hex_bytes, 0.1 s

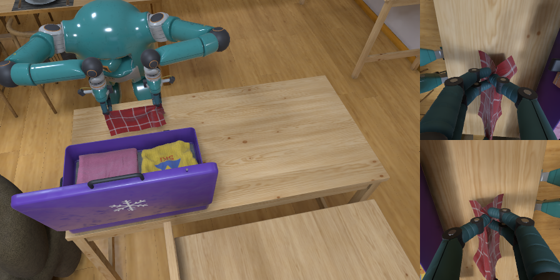R -417 991 925, -2 100 4, -21 -4 98, 0, tips 0 -7 144, 12 4 146, -12 3 146. L -214 990 971, -1 100 3, 21 3 -98, 0, tips 0 7 145, 12 -6 146, -12 -4 146. Base. Camera 1097, 1 79 61, 100 -1 0

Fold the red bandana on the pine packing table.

80182D7AD7E5802800FED8008008008008008008008008008007D17B181E8087FFFFF800800800800800800800800800800800800
